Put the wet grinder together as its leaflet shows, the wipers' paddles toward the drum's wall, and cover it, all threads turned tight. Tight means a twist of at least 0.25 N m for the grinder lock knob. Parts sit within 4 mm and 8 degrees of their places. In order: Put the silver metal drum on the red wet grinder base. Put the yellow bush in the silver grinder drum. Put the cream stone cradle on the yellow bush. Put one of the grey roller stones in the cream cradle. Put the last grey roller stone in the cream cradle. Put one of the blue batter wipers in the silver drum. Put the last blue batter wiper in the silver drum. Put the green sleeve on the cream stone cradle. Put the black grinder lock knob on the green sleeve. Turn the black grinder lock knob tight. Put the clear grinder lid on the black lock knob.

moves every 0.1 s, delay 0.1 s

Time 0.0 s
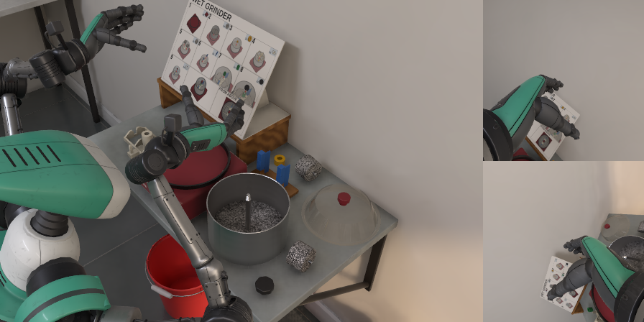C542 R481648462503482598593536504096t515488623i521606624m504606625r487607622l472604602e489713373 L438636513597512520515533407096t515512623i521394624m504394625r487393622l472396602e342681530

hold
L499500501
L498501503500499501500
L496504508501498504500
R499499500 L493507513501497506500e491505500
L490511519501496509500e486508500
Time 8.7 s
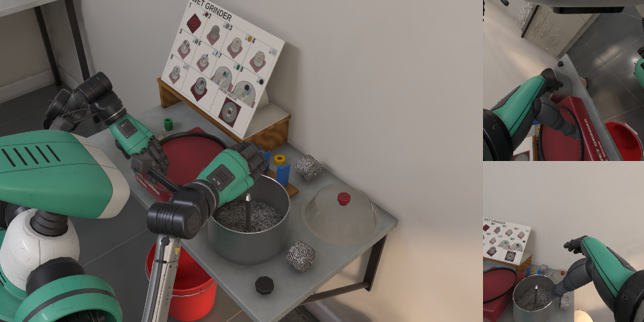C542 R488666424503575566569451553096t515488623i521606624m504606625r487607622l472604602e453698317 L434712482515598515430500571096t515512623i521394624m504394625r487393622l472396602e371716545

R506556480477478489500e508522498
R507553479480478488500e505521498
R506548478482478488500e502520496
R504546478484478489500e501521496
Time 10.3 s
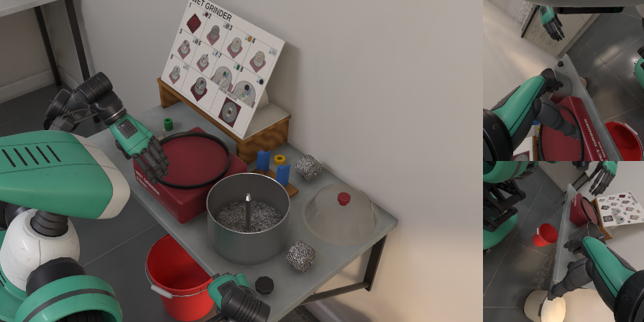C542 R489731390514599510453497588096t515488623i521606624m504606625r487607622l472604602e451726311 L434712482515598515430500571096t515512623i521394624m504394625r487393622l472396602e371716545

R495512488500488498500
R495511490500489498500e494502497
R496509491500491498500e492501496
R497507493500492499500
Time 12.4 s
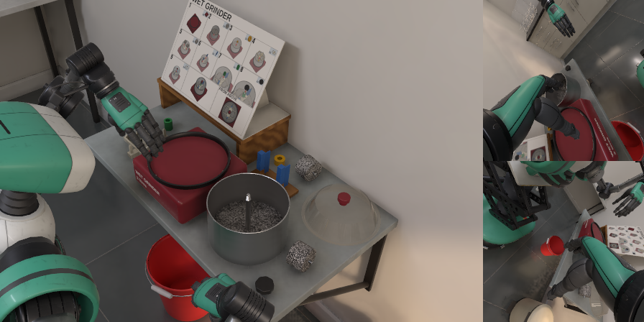C542 R485718382515598515429500571096t515488623i521606624m504606625r487607622l472604602e445706309 L433691481516597516430500571096t515512623i521394624m504394625r487393622l472396602e370698539

R500478501e496469498 L500478500e494479494
R501479501e496469498 L501479500499500500500e494480494
R501480500e496470498 L501480500e495481494
R501482500e496472498 L501482501e496483494
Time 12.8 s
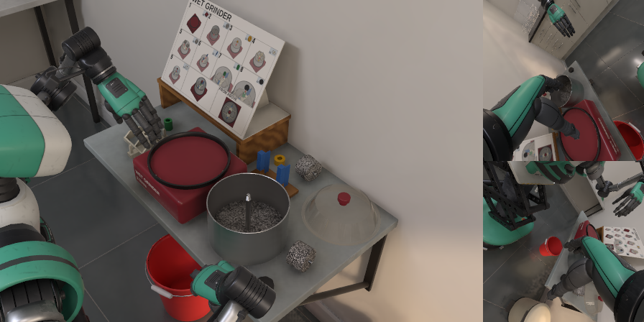C542 R485710382515598515429500571096t515488623i521606624m504606625r487607622l472604602e444696308 L433683481516598515430500571096t515512623i521394624m504394625r487393622l472396602e368692537

R501486500500501500500e497476499 L501486501500500501500e495486494
R501493501499501501500e498486500 L502493501e497491495
R500499501 L501499500e499499497
hold
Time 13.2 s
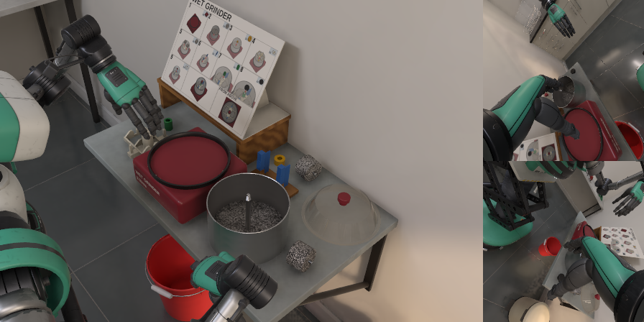C542 R485705382515598514430500571096t515488623i521606624m504606625r487607622l472604602e443686308 L434677482515598515429500571096t515512623i521394624m504394625r487393622l472396602e366686535

hold
L500498500
hold
B502499504
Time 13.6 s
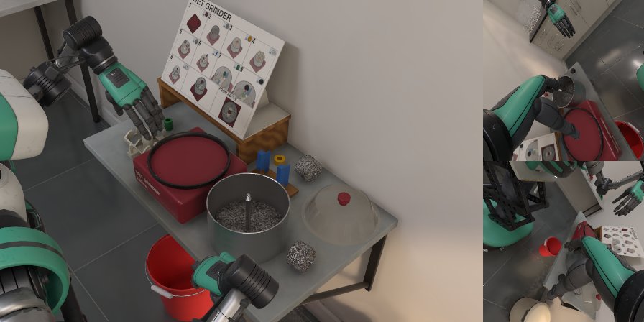C542 R486706382514598514430500571096t515488623i521606624m504606625r487607622l472604602e443687308 L434678482515598515429500571096t515512623i521394624m504394625r487393622l472396602e367687535

B507497515
B515495531
B524493547
B531491560
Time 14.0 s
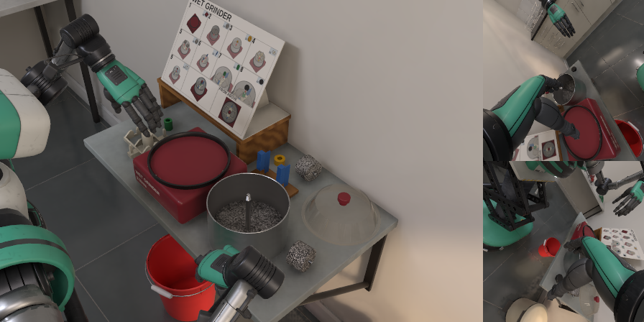C542 R489705388514598515427500568096t515488623i521606624m504606625r487607622l472604602e450687312 L433677485514598516427500568096t515512623i521394624m504394625r487393622l472396602e364687535

B535489569
B537489573
B537489573
B534490569
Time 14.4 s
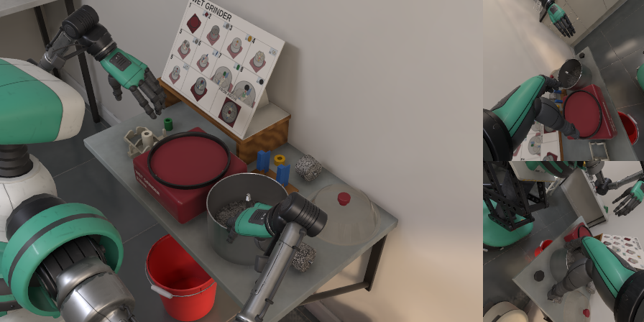C542 R505705416511598517416500554096t515488623i521606624m504606625r487607622l472604602e480687334 L432678501511598518415500553096t515512623i521394624m504394625r487393622l472396602e355687538

B529491560
B523492547
B516494531
R499498498 B507497515
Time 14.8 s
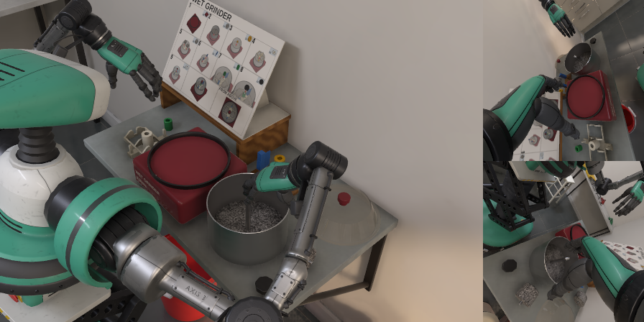C542 R514705446507598519407500537096t515488623i521606624m504606625r487607622l472604602e505687361 L427678517507598519407500537096t515512623i521394624m504394625r487393622l472396602e344687538

hold
hold
hold
hold
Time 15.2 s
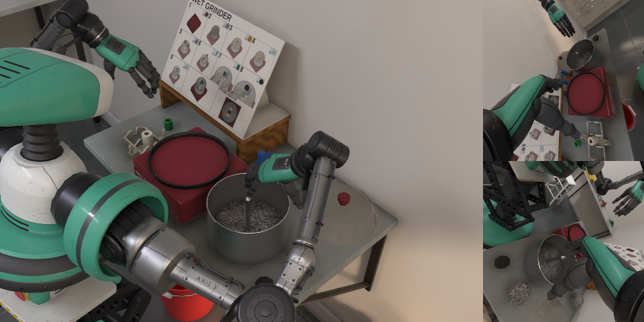C542 R514705448508598519407500536096t515488623i521606624m504606625r487607622l472604602e506687363 L426677517507598520406500535096t515512623i521394624m504394625r487393622l472396602e343686538

hold
hold
hold
hold
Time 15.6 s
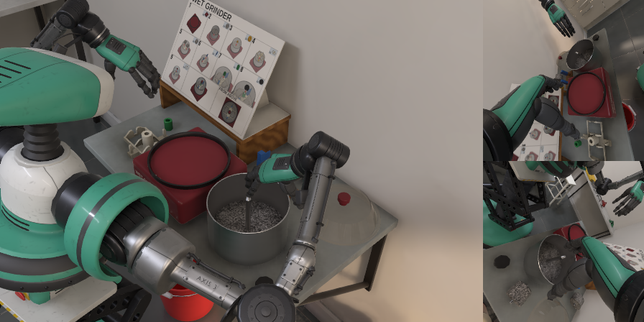C542 R514705448507598519407500536096t515488623i521606624m504606625r487607622l472604602e506687362 L426678518507598520406500535096t515512623i521394624m504394625r487393622l472396602e343687538

L500500500r500502500
Li501500500m501500500r500520501l501508504
R500500500 Li502500500r501551487l503537506
Li502500500m502500500r502561457l507561486
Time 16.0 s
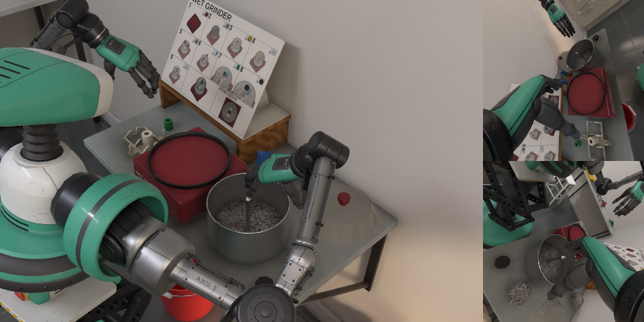C542 R514705448507598519407500536096t515488623i521606624m504606625r487607622l472604602e506687362 L426678518507598520406500535096t515512623i521394624m504394625r487400622l472398603e343687538

Lr502539448l506551460
Lr502513465l504524457
Lr501501488l500503476
Ll500500492
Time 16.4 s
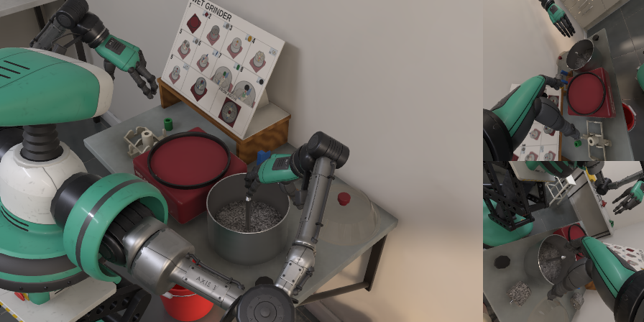C542 R514705448507598519407500536096t515488623i521606624m504606625r487607622l472604602e506687362 L426678518507598520406500535096t515512623i523394624m506394625r490460570l479462567e343687538

Lr500500498
Rr500498500 Lr500499497l500500496
Ri501500500m501500500r500480501l501492504 Ll500499497
Ri502500500r501448487l503463506 Lr500500498
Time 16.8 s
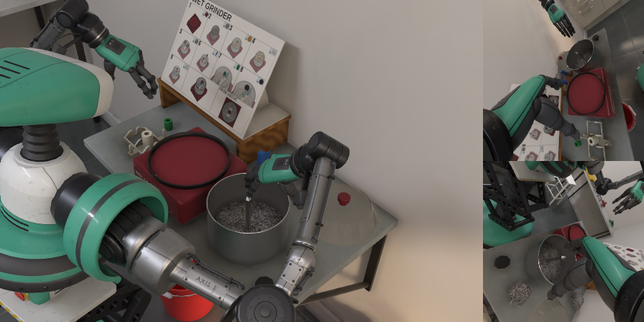C542 R514705448507598519407500536096t515488623i521606624m504606625r488600622l472602603e506687362 L426678518507598520406500535096t515512623i523394624m506394625r490460567l478461560e343687538

Ri502500500m502500500r502439457l507439486
Rr502461448l506449460
Rr501488463l504476457
Rr501499489l500497476
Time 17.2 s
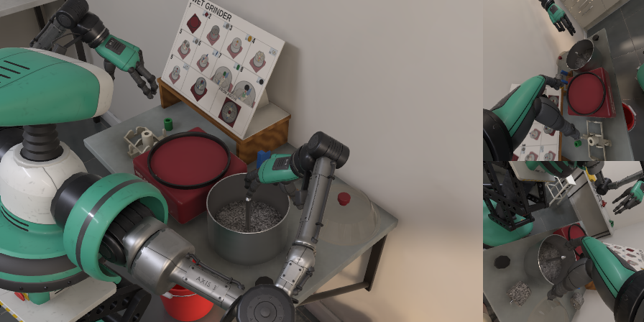C542 R514705448507598519407500536096t515488623i523606624m506606625r490540575l479539578e506687362 L426678518507598520406500535096t515512623i523394624m506394625r490460566l479461560e343687538

Rr500500498l501500492
R500500500t500502501i500494501m500497500r500501497l500501495 L501500499t500497501i500506501m500503500
R502504504t500508501i500489501m500492500 L504504496t500492501i500511501m500508500
R505508509500499500500t500511501i501486500m500488500r500500498 L510509492t500488501i501514500m500512500
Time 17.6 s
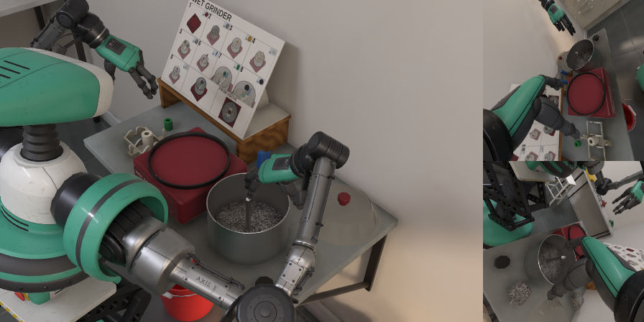C542 R515706449507598519407500536095t515491624i523599625m506603625r490540567l478539561e506686362 L427678517507598520407500535094t515509624i523401625m506398625r490460566l479461560e344687538

R510515515500498500500t500513500i501488500m500488500e502442501 L518516487500499500500t500488500i501512500m500512500
R515520520500497500500t500512500i500488500m500488500e502427512 L525521482t500488500i500512500m500512500
R517524524500497500500t500513500i500487500m500488500e504437526 L530527477500499500500t500488500i500513500m500512500
R517526527501497500500t500514500i500488500m500488500e508461536 L534531473500499499500t500486500i500512500m500512500
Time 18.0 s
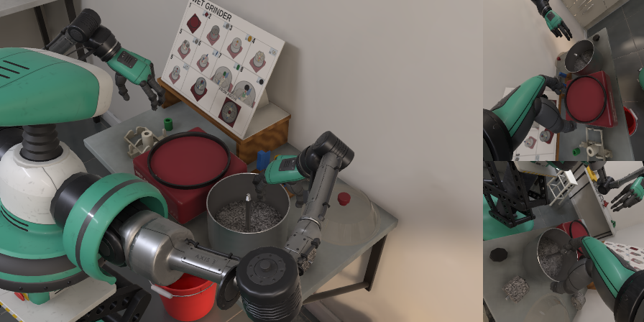C542 R519712454507598518406500533066t515505624i524584625m506588625r490540566l478539560e507667364 L434685511507598520406500535065t515495624i524416625m506412625r490460566l479461560e348688538

R516523524502497500500t500512500i500488500m500488500e508478534 L537532472500498499500t500488500i500512500m500512500
R512518519502497500500t500510500i500488500m500488500 L537532472500498499500t500490500i500512500m500512500
R508512513501498499500t500509500i500495500m500488500 L536532472500498499500t500491500i500505500m500512500
R505507508t500509500i500496500m500495500e504502510 L536532471500498499500t500491500i500504500m500505500
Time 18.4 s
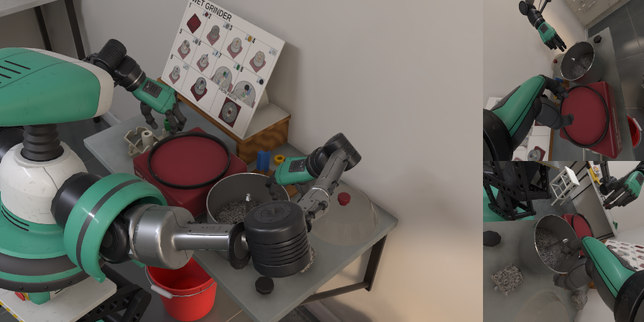C542 R525721463505598519404500529035t515520624i524568625m506573625r490540566l478539560e510655378 L449699500506598520405499532035t515480624i524432625m506428625r490460566l479461560e361693537

R502504504t500503500i500498500m500495500e503507502 L536532471500498499500t500497500i500502500m500505500
Rt500503500 L536532472t500496500
Rt500503499i500498499m500497499 L535531474500498499500t500496499i500502499m500503499l500500499
Rt501513497i499493499m500494498r500500498l501500498 L532528476t501487497i499507499m500506498r500499498l500500497
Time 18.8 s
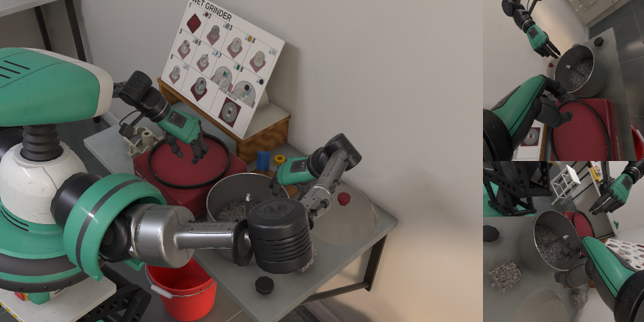C542 R525723465506598519404500529025t515526624i524566625m506566625r490540566l478539560e511656381 L464712489506598520405499530024t515473624i524434625m506434625r490460566l479461560e375698533

Rt500502500i500499500m500499500r500500499l501500499 L526523480t500498500i500501500m500501500r499500500l501500500
Rt500507498i499497499m500496499r500500498l500500498 L521518484t500494498i499503499m500503499r500500499l501500499
Rt499495502i500504501m500503501r500500501l500500501 L514513489500499499500t499506502i500496501m500497501r500500501l500500501
L509508493
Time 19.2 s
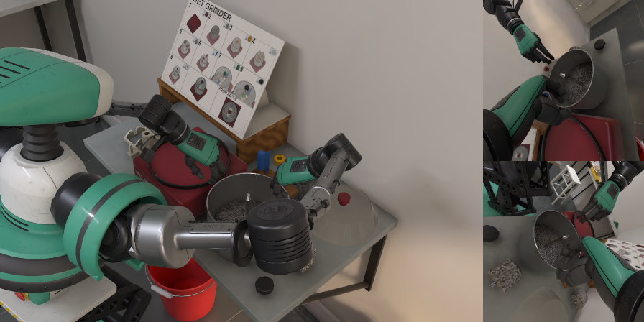C542 R525723465506598520404500529014t515534623i523562625m506562624r490540565l479539559e511656380 L475721481506598520404500529014t515466623i523438625m506437624r490460565l479461559e386702527

Rm500503501 L504504497t500505501
Rt500498500 L502501499t500502500
hold
hold
hold
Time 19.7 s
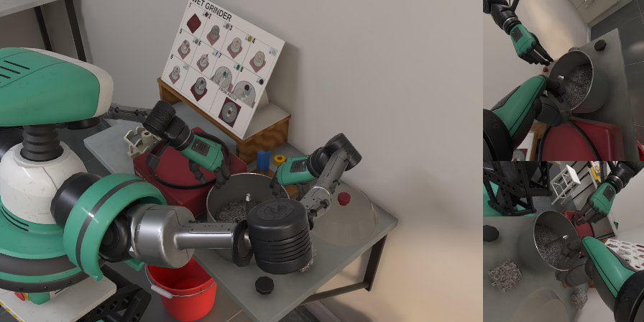C542 R525722465506598520404500529022t515528624i523565626m506565625r490540566l479539560e511656380 L476722480506598520404500528022t515472624i523435626m506435625r490460566l478461559e387702527

R500504499 L499504500
R499510498 L499510500
R499517498 L498517500
R499521498 L498520499
R499522497 L499522499
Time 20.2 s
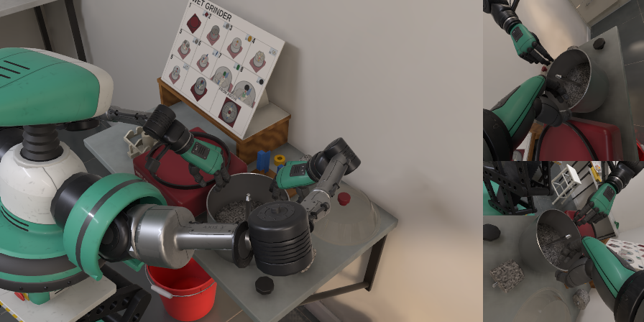C542 R525727465506598520404500528022t515528624i523565626m506565625r490540566l479539560e512658380 L475727480506598520404500528022t515472624i523435626m506435625r490460566l478461559e385705527

R499521497t500503500i500496500m500497500 L500521499t500497500i500504500m500503500
R499518498t500505500i500494500m500495500 L500518500t500495500i500506500m500505500
R499513499i500494500m500495500 L499513500t500495500i500506500m500505500
R500507500t500504500i500494500m500495500 L499507500t500496500i500506500m500505500
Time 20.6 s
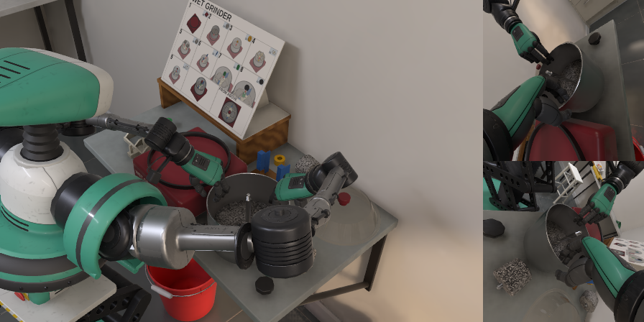C542 R525735464506598520404500528017t515531624i523562626m506563625r490540566l479539560e512660381 L475735479506598520404500528016t515469624i523438626m506437625r490460566l478461559e384708526

Rt500504500m500495500 Lt500496500m500505500
Rt500502500i500498499m500499500 Lt500497499i500503499m500502499
Rt501508498i499494498m500496498r500500499l500500499 Lt501486496i499508497m500506497r500500498l501500499
Rt502521492i498488496m499490495r500500497l500500497 L500500500t500496500i500505500m500504500r500500501l501500500
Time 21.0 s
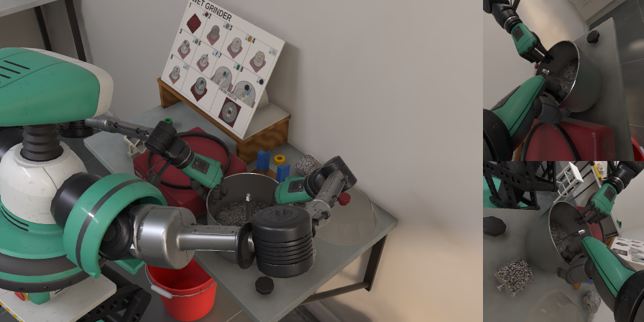C542 R525737464506598520404500528006t515536624i523557625m506558625r490540566l479539560e512660381 L475737479506598520404500528004t515463624i523445625m506443625r490460566l478461559e383709526

Rt504533483i496482492m499484491 Lt500504501i501500501r500500501
R500499499t505535478i496479489m499482489r500500497l501501497 Lt500495499i499502499m500501500
Ri498479489r500500497 Lt503477489i497511494m499508494r500500497l500500498
Ri500479489m498481489l501501498 Lt505463479i496518490m499515490
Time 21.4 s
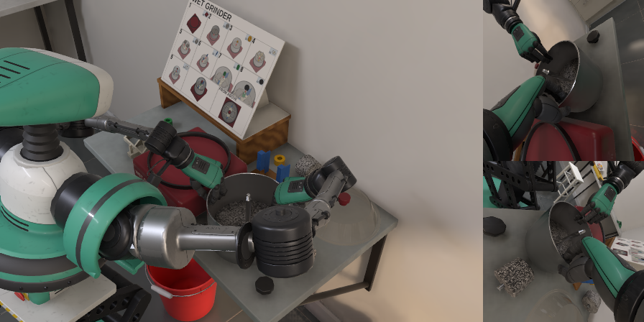C542 R525737464506598520404500528000t515543622i519553624m506555624r490540563l479540557e512661381 L475737479506598520404500528001t515462624i524446626m506446625r490460566l479461559e383709526

Rr500500497l500500498 Lt506462476i496519489m499516489r500500497l500500497
Rl500500498 Li497520490m499517490r500500497
Rr500501497l500500498 Lt506463478m500517490r500500497l501499498
Lr500500497l501499498
